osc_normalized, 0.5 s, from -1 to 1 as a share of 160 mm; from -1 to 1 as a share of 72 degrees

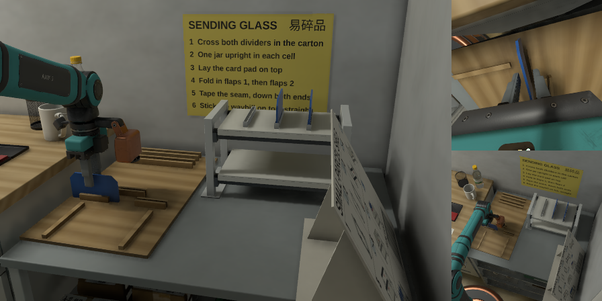R 555 313 67, 0 0 -100, 91 43 0, 26. Base. Camera 33 -552 509, 71 60 -36, 64 -77 -2

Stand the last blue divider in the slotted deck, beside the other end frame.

[0.002, -0.004, 0.003, 0.000, 0.000, 0.000, 1.00, 0.000, 0.000, 0.000]
